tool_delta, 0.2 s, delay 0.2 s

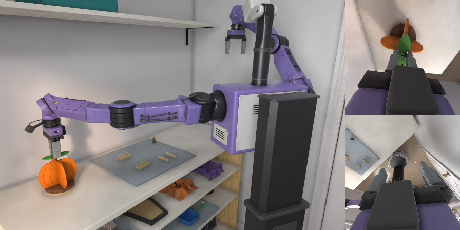R 367 45 1532, 0 100 0, 94 0 34, 94. L -487 440 978, 0 100 0, 69 0 -72, 25. Base. Camera 599, 0 27 96, 100 0 0

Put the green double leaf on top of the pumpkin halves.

R500500500 L500500513500500500475 B500500500
